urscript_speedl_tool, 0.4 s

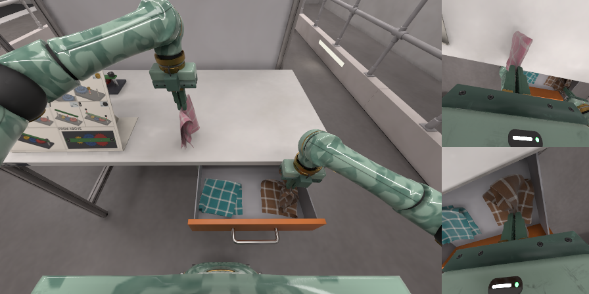R 239 517 239, 1 100 -1, 99 -1 -11, 4. L -120 315 409, 1 100 0, 100 -1 0, 4. Base. Head 0 52. Camera 1347, 0 79 62, 100 0 0

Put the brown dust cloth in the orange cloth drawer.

speedl(in_tool([-0.002, -0.027, 0.007, -0.16, 0.02, -0.02]), a=5) # right
rq_move(255) # right
speedl(in_tool([0.000, 0.000, 0.000, 0.00, 0.00, 0.00]), a=5) # left
rq_move(255) # left
set_base([0.000, 0.000, 0.000])
set_head([0.00, 0.00])
